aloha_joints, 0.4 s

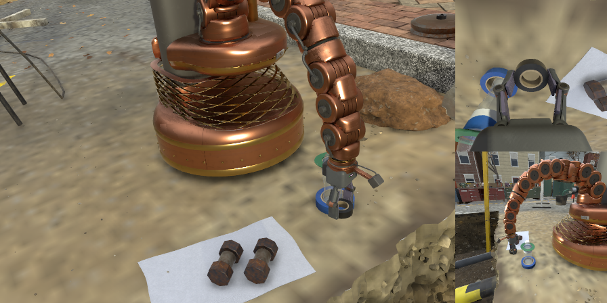R joints 17 28 -7 16 3 11 -16, 639 -77 90, 0 -1 -100, 21 -98 1, 59. Torso joints 95. Camera 1241 -739 802, -75 43 -51, 55 82 -12
[0.290, 0.483, -0.131, 0.275, 0.044, 0.194, -0.283, 0.62, 0.095]

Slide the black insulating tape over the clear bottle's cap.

[0.276, 0.434, -0.180, 0.285, 0.155, 0.230, -0.548, 0.52, 0.095]
